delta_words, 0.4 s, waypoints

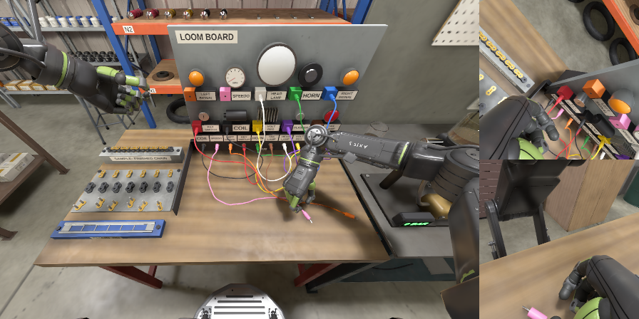R 202 509 266, 23 92 -31, -80 1 -60, 11, tips 18 29 107, 18 66 108, 6 43 75, -10 40 66, -22 40 60. L -203 192 388, 90 34 25, 43 -71 -56, 11, tips 17 -28 106, 17 -65 108, 6 -43 74, -10 -40 67, -21 -39 59. Base. Head 0 47. Camera 547, 0 73 68, 100 0 0

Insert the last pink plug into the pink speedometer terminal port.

R down 20 tipaway 0 close 1t500499500i500500500m500500500r500500500l500500500 L right 0 open 1t499500500i500500500m500500500l500500500 B500500500 E501500
